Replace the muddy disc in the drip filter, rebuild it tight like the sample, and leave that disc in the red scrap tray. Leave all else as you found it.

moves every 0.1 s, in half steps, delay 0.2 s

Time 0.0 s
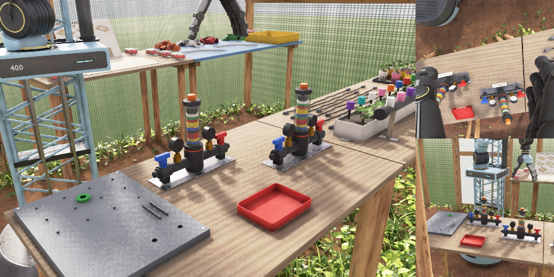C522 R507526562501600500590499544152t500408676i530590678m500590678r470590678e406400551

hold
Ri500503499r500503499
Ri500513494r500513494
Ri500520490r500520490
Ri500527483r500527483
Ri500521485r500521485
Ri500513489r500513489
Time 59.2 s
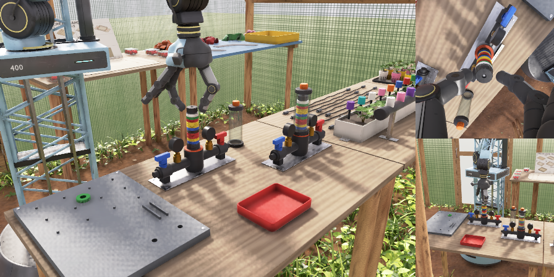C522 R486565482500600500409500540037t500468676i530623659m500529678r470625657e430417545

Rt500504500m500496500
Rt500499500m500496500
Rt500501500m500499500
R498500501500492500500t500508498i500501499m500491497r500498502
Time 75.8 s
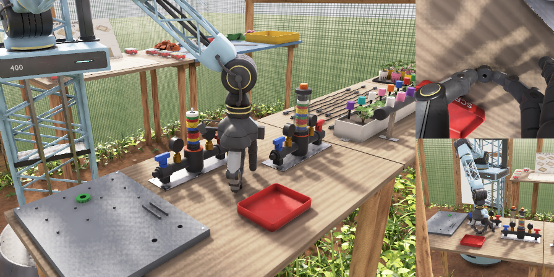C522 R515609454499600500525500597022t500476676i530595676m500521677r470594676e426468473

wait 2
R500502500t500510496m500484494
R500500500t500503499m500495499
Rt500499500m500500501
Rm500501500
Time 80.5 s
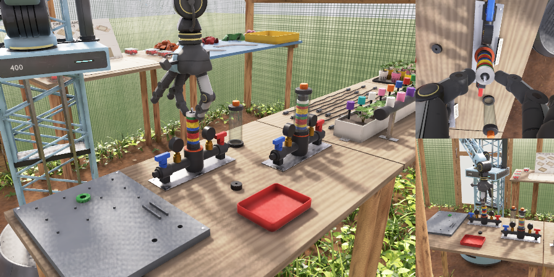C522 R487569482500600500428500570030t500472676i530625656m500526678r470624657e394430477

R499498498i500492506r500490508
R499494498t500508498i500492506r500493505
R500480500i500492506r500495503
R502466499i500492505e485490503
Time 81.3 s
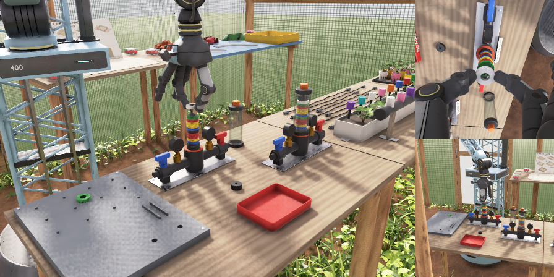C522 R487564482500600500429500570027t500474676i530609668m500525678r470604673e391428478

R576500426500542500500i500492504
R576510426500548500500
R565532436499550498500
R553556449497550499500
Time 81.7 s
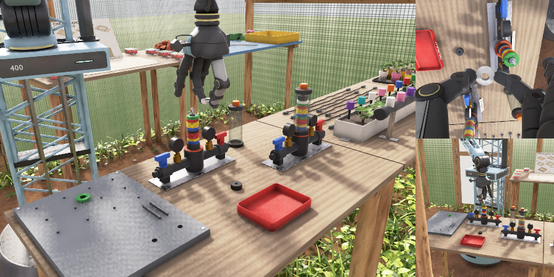C522 R500557469500600500448500585027t500474676i530599675m500525678r470603674e398433477

R536580464497548499500
R523598477497548499500
R513608484499548498500
R511610488499548498500
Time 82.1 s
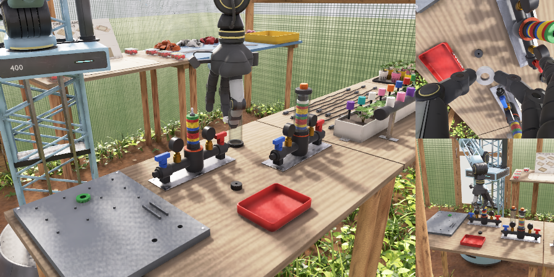C522 R512568458499600501482499598027t500474676i530596676m500525678r470603674e411445475

R506604491497540499500e536556493
R506596494497530499500
R503582498499518498500
R500568500
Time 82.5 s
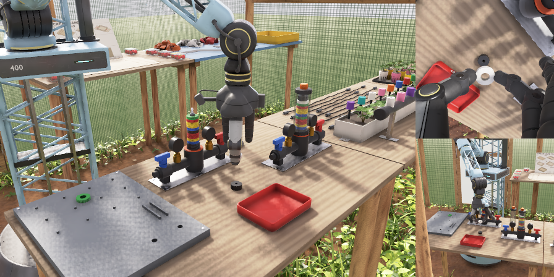C522 R515591455499600501517499599027t500474676i530596676m500525678r470603674e421458474

R498546501
R498526501499500498500
R500512500
hold
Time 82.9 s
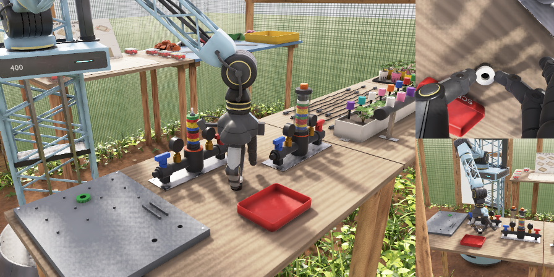C522 R515606454499600501525500597027t500474676i530596676m500525678r470603674e425467473

hold
R498500501t500505498i500499500m500491497r500504497
Rt500502499m500497499r500502499
Rt500499500i500501500m500501500r500501500
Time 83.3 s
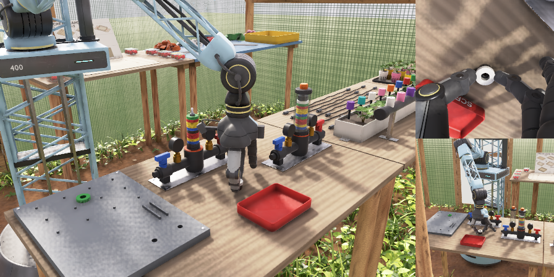C522 R515608454500600500525500597027t500474676i530596676m500525678r470603674e425467473

Ri500501500
Rt500499500m500501500
Rt500499500r500499500
Rt500496500i500505497m500503500r500504498
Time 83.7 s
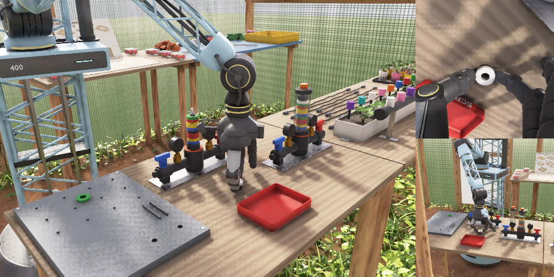C522 R515608454500600500525500597030t500473676i530596676m500526678r470602674e425467473

Rt500495500m500504500r500505497
Ri500510495m500503500r500508495
Ri500516491m500501500r500512491
R500496500t500498500i500518488m500501500r500511492
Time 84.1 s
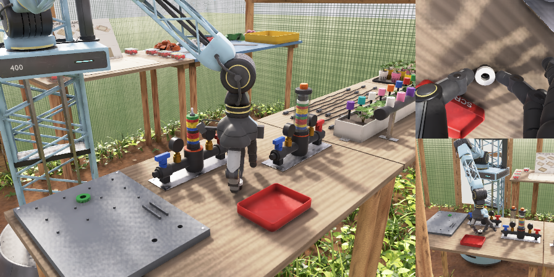C522 R515608454500600500525500597037t500469676i530600673m500529678r470606672e425467473

R500482500t500497500i500514490m500503500r500511491
R500464500t500497500i500510492r500509493
R498438501500496500500r500507494
R497416502500488500500i500503497
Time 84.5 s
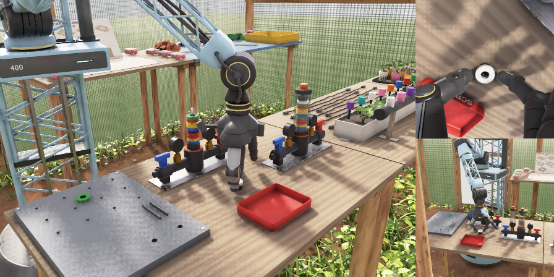C522 R515605455500600500525500597042t500466676i530620661m500532678r470619662e425466473

R494400506500476500500
R489396509500466500500i500503497
R488394510501456502500i500504496
R484396513501452502500
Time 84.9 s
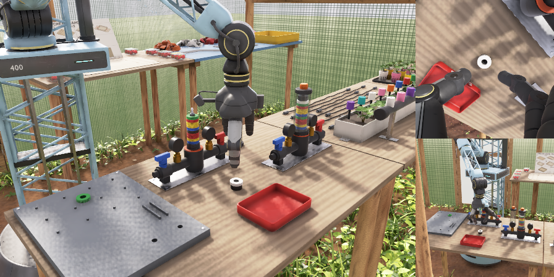C522 R514587455501600500512500599045t500465676i530622660m500533678r470624657e420456474

R482404519501450502500
R471416529501450502500
R453436545501450502500e441450501
R435456562503450501500
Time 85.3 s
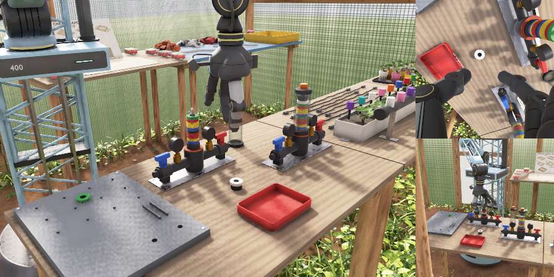C522 R510565459500600499475501597045t500465676i530622660m500533678r470624657e410443476

R426474570503452501500
R429488570501454502500
R440504561501462502500
R452520548503474501500
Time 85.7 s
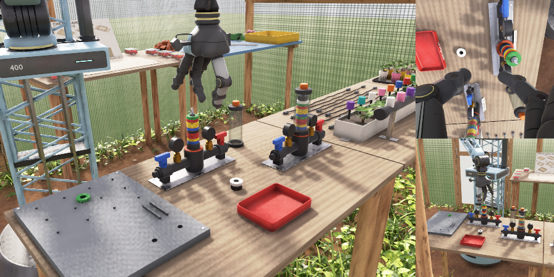C522 R496556472501600499441501581045t500465676i530622660m500533678r470624657e397431477

R469548530503486501500
R484566515
R494560506
R497542502
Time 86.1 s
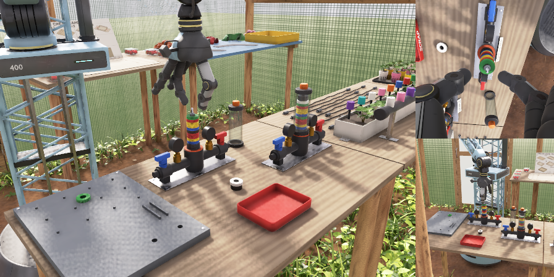C522 R487563481501600500428501570045t500465676i530622660m500533678r470624657e391427478

R498520501
hold
R500500500
hold
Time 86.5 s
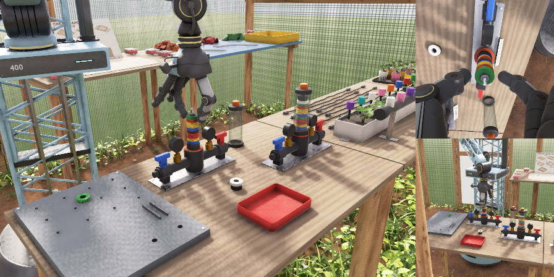C522 R487571482500600500428500570045t500465676i530622660m500533678r470624657e394431476

Rt500502500i500503497m500498500
Rt500505500m500495500
Rt500509500m500492500
Rt500505500m500495500
Rt500505500m500495500
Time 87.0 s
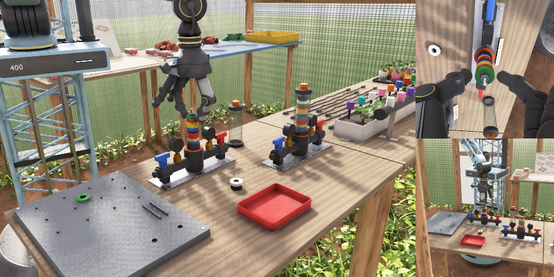C522 R487571482500600500428500570039t500468676i530621660m500530678r470624657e394431476

Rt500501500m500498500
Rt500504499i500502498m500493498r500497503
Rt500507498i500498502m500489497r500493506
Rt500508497i500494505m500489496r500493506
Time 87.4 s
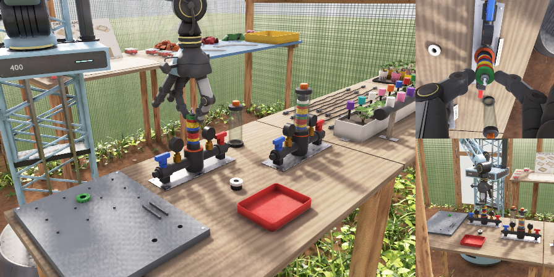C522 R487571482500600500428500570030t500472676i530621660m500525678r470624657e394431476

Rt500508498i500492506m500489497r500492506
R500496500i500492506r500492506
R500480500i500494504r500492506
R500462500i500494504r500492505
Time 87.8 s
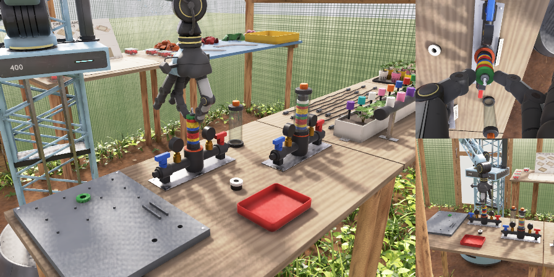C522 R487571482500600500428500570027t500474675i530614666m500524678r470616664e394431476

R502448496500502500500i500495503m500488496r500492505
R511444488500506500500i500495503r500494504
R532456469500516500500i500496502r500493504
R554474448500528500500i500496502r500496502
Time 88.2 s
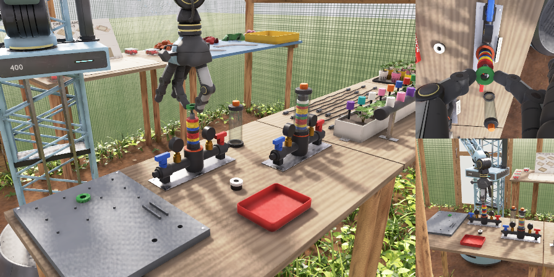C522 R487562481500600500429500571027t500474676i530607671m500524678r470606671e392428478

R570492432500540500500i500496502
R576506426498548501500i500495502r500498501
R571522430498550501500r500497501
R561542441499552498500i500496502e557558489
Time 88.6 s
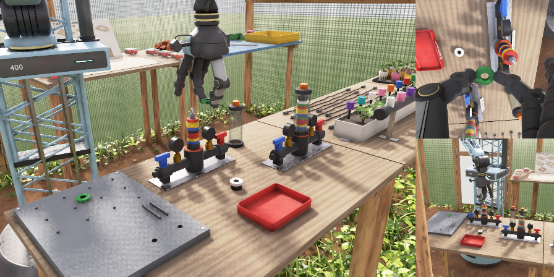C522 R500557469500600501449500586027t500474676i530602673m500524678r470601674e397431477

R543570455497552499500i500496502r500497501e550558489
R526594471497550499500r500496501
R520606482497550499500
R513610487497550499500
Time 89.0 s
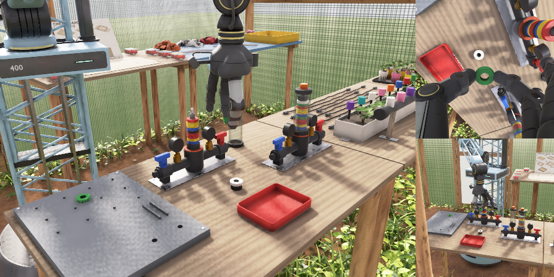C522 R511569458499600501485499599027t500474676i530596676m500524678r470597675e410444475

R511606491499542498500
R506598494498530497500
R501584494499518498500
R500568500499508498500
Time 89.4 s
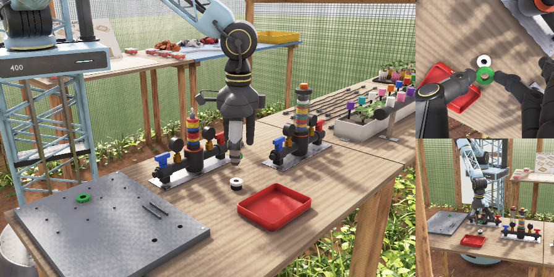C522 R515592455499600501519499598027t500474676i530595676m500524678r470594676e420456474

R500548500
R498528501
hold
hold
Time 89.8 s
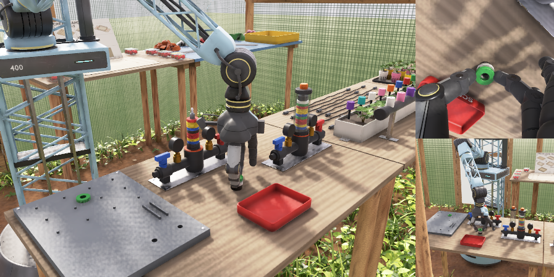C522 R515605454500600500525500597027t500474676i530595676m500524678r470594676e425465473

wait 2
R500500500
hold
R500504500
R500508500
R500500500
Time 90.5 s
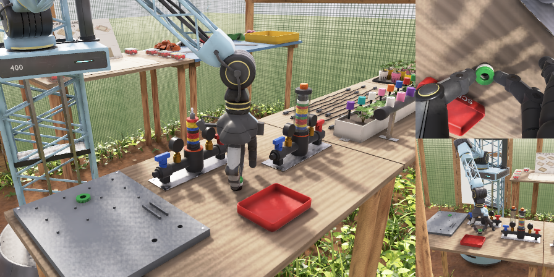C522 R515606454500600500525500597027t500474676i530595676m500524678r470594676e425466473

hold
hold
hold
hold
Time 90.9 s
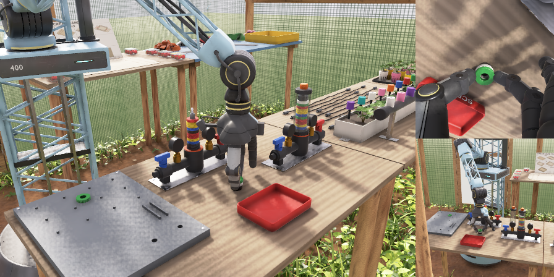C522 R515606454500600500525500597028t500473676i530595676m500524678r470594676e425466473

hold
Rt500507498m500490497
Rt500503499m500496499
Rt500499500m500500501
Rm500501500
Rt500499500
Rt500499500m500501499
Rt500498500i500504498m500502500r500504498
Rt500495500m500504500
Rt500496500i500505498r500505498
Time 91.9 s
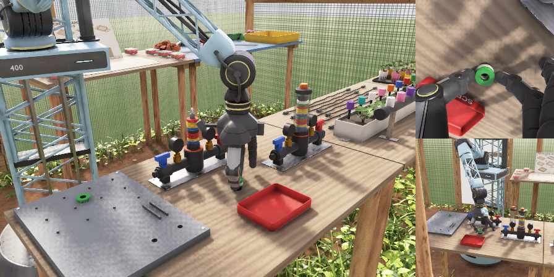C522 R515606454500600500525500597031t500472676i530595676m500526678r470594676e425466473

Ri500515492r500513493
Ri500516490r500516491
R500486500t500497500i500513491m500503500r500516490
R500470500i500510492m500503500r500512492
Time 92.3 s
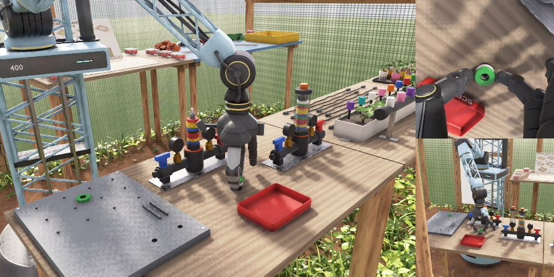C522 R515606454500600500525500597038t500468676i530608670m500529678r470604671e425466473

R498444501500496500500i500510492r500510493
R495422503500490500500i500508493r500508494
R493404507500480500500m500501500r500505496
R489396509501468502500
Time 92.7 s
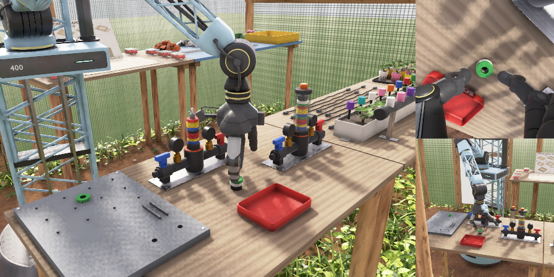C522 R515597454500600500523500597044t500465676i530621660m500532678r470621660e423462474

R489394512501456502500
R485396514501450502500
R478404521501448502500
R468416531501448502500
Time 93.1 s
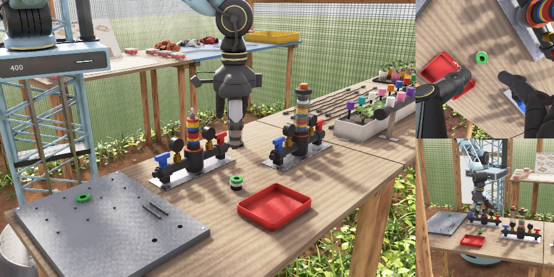C522 R513575457500600500496500600044t500465676i530624657m500533678r470624657e415448476

R451438546501448502500
R436460563501448502500e437450503
R429478570501452502500e436454504
R426488570503454501500e443456508
